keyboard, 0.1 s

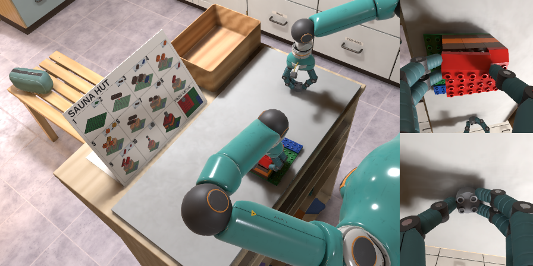R 207 1055 962, 1 100 1, -92 1 39, 22, tips 0 -20 145, 12 19 146, -12 19 146. L 54 983 635, -8 96 26, -79 -22 56, 59, tips 0 38 146, 12 -38 146, -12 -38 147. Base. Camera 1951, -10 80 59, 99 13 0

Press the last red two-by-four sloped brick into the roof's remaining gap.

R> x15 L> f1 x15
